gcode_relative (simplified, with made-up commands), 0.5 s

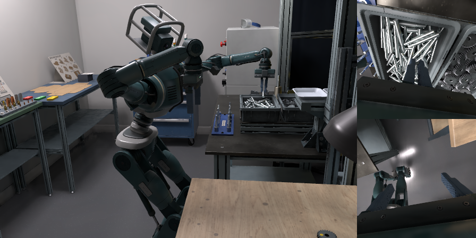R 309 -368 1098, 0 0 -100, 0 -100 0, 110. L 538 385 990, -2 -23 -97, 100 3 -2, 8. Base. Camera 576 -1472 1410, -27 91 -30, 96 27 -4

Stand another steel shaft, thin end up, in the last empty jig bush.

T2 G91 G1 X-1.4 Y1.3 Z43.6 A2.5 B-1.2 C-24.2 S0.0
